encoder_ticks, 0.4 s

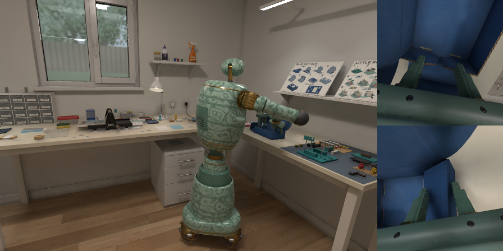R joints 79 40 -90 117 59 -80 106, 524 -102 64, 58 21 -78, 11 -98 -18, 41. L joints 84 22 -80 87 113 -114 9, 523 92 73, 1 0 -100, -100 3 -1, 53. Torso joints 303. Base. Camera -795 -1231 501, 40 88 -26, 91 -40 4
2951,2505,1026,3384,2722,1142,3252,41,3005,2304,1134,3035,3338,752,2148,53,303,0,0,2048

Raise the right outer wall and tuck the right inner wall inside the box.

2951,2422,970,3356,2697,948,3414,24,2995,2300,1132,3019,3340,755,2136,54,302,0,0,2048
